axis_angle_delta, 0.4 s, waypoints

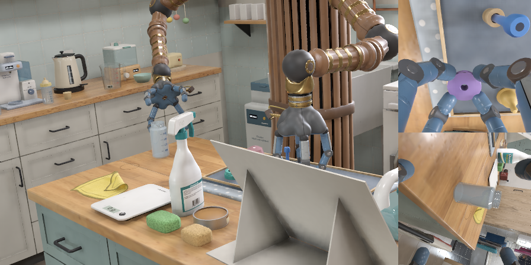R 478 -148 108, 41 81 -42, 77 -5 64, 169, tips 0 -95 179, 95 0 179, 0 94 179, -95 0 179. L 550 689 95, 0 0 -100, -59 -81 0, 39, tips 0 29 179, 29 0 179, 0 -30 179, -29 0 179. Camera 1559 1820 632, -51 -82 -26, -83 54 -9

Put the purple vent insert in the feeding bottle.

right position: 0.0 0.0 0.0; gripper: 17.0; thumb: 0.0 0.0 0.0; index: 0.0 0.0 -0.1; middle: 0.0 0.1 -0.1; ring: -0.1 0.0 -0.1
left position: -0.1 -0.7 6.8; rotation: 0.10 -0.91 0.40 1.2; gripper: 2.4; thumb: 0.0 -0.4 -0.2; index: -0.7 0.0 -0.3; middle: 0.0 0.7 -0.3; ring: 0.7 0.0 -0.3
